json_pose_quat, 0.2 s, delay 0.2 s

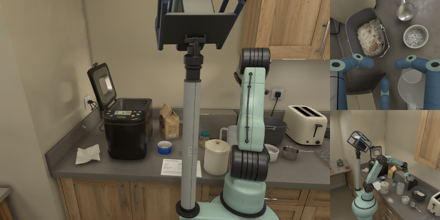R 515 -199 243, 14 -45 -88, -62 66 -43, 44, tips 0 -31 133, 25 15 132, -25 14 132. Base. Camera -645 243 699, 93 8 -37, 8 -100 -1
{"arm": {"position": [0.515, -0.199, 0.243], "rotation": [0.012, 0.335, -0.911, 0.241], "gripper": 0.044, "thumb": [0.000, -0.031, 0.133], "index": [0.025, 0.015, 0.132], "middle": [-0.025, 0.014, 0.132]}, "base": [0.000, 0.000, 0.000]}

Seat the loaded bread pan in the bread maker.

{"arm": {"position": [0.574, -0.225, 0.208], "rotation": [0.086, 0.452, -0.862, 0.212], "gripper": 0.045, "thumb": [0.000, -0.030, 0.133], "index": [0.026, 0.015, 0.132], "middle": [-0.026, 0.015, 0.133]}}
